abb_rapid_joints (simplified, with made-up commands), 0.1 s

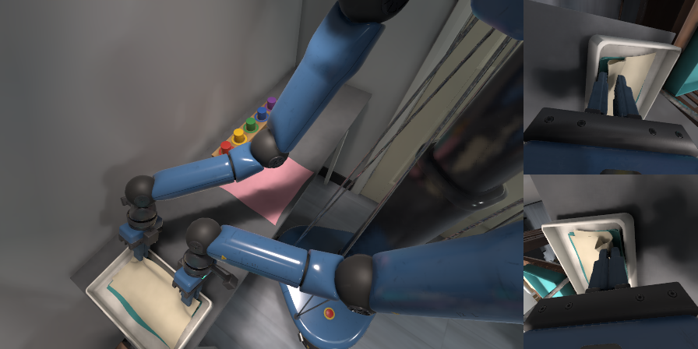R joints 0 21 70 18 -68 -129, 648 -155 44, 39 28 -88, -71 -51 -48, 5. L joints -37 17 75 -28 -84 -16, 537 -1 44, 40 28 -88, 71 51 48, 14. Torso joints 713. Base. Camera 392 158 748, -18 -53 -83, -94 33 -1
T_ROB_R: MoveAbsJ [0.3,20.9,70.2,17.8,-68.3,-129.5], v10, fine, tool0;
T_ROB_R: g_MoveTo 4.7;
T_ROB_L: MoveAbsJ [-37.1,17.2,75.4,-27.6,-83.8,-16.3], v10, fine, tool0;
T_ROB_L: g_MoveTo 14.4;
Set_torso [713.1];
Set_base [0.0,0.0,0.0];

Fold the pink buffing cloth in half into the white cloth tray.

T_ROB_R: g_MoveTo 14.4;
Set_base [-0.1,-0.1,0.0];
